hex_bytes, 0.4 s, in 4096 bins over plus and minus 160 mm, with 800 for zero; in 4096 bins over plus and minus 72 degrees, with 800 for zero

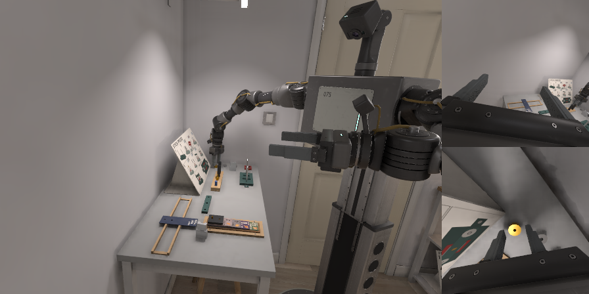R -4 560 1471, 0 100 0, 58 0 81, 42. L 132 122 458, -90 7 42, 42 -1 91, 110. Base. Camera 593, 1 29 96, 100 -5 0

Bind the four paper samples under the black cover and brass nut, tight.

7FD7E88A38018008929E5800800800800800800000800800800
